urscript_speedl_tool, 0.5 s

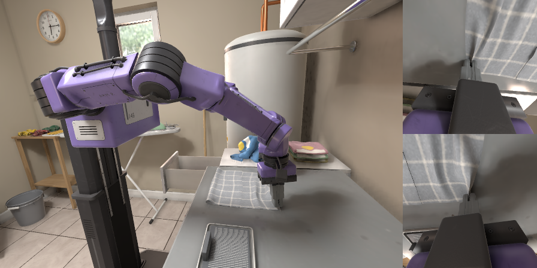R 206 347 480, 7 100 0, 100 -7 -4, 3. L 260 358 680, 1 100 0, -96 1 29, 3. Base. Camera 1222, -2 25 97, 100 6 0

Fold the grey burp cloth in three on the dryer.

speedl(in_tool([0.004, -0.022, -0.036, -0.23, -0.02, 0.06]), a=5) # right
rq_move(245) # right
speedl(in_tool([0.002, 0.031, -0.056, 0.33, -0.01, 0.00]), a=5) # left
rq_move(241) # left
set_base([0.000, 0.000, 0.000])
